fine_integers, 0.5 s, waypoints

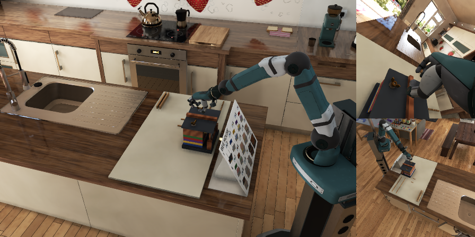R 449 -492 254, 13 -17 -98, 58 -78 21, 15, tips 17 26 106, 17 68 108, 6 43 74. Base. Camera 963 813 1227, -24 -77 -59, -95 32 -2
44905,-49151,25351,27891,9224,1086,1466,1746,2585,10639,1740,6787,10767,622,4315,7377,0,0,0

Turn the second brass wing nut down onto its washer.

45683,-48521,25420,27842,9421,1101,1445,1743,2598,10635,1709,6832,10751,622,4314,7387,2,0,-12
